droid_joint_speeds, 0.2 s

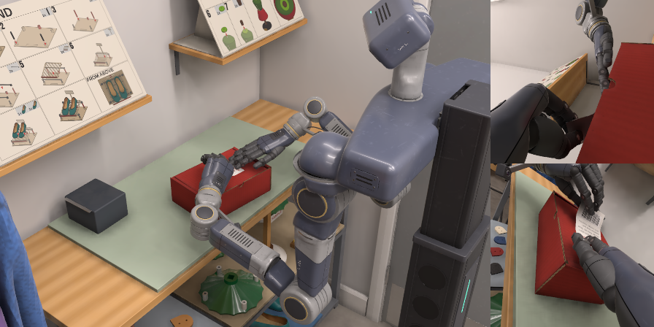R joints 37 21 -30 100 57 -88 -52, 477 -135 48, 14 23 -96, 49 83 27, 31, tips 55 104 74, 27 144 96, 5 156 99, -18 146 96, -40 122 87. L joints 4 9 -2 93 94 -59 -126, 531 25 127, 80 -51 -30, 21 72 -67, 0, tips 16 -40 124, 21 -52 125, 4 -52 125, -12 -47 122, -27 -49 109. Torso joints 545. Base. Camera -407 1090 1033, 52 -67 -53, -79 -61 0

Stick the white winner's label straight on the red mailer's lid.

[-0.10, -0.03, -0.04, -0.02, -0.07, 0.12, 0.05, 0.68, 0.000, 0.000, 0.000, 0.000, 0.000, 0.000, 0.000, 0.000, 0.000, 0.000, 0.000, 0.000, 0.000, 0.000, 0.000, 0.00, 0.00, 0.00, -0.01, 0.00, -0.01, 0.00, 1.00, 0.000, 0.000, 0.000, 0.000, 0.000, 0.000, 0.000, 0.000, 0.000, 0.000, 0.000, 0.000, 0.000, 0.000, 0.000, 0.000, 0.000, 0.000, 0.00]
